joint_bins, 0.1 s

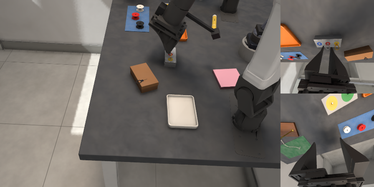R joints 0 23 77 79 90 4, 398 -294 121, 3 1 -100, 5 100 1, 75. L joints 46 3 120 41 102 33, 280 86 41, 34 -6 -94, 21 98 1, 21. Camera 285 718 501, 9 -67 -73, -98 -17 4

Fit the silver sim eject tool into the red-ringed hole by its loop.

128 128 128 128 128 128 255 128 128 127 130 128 128 71
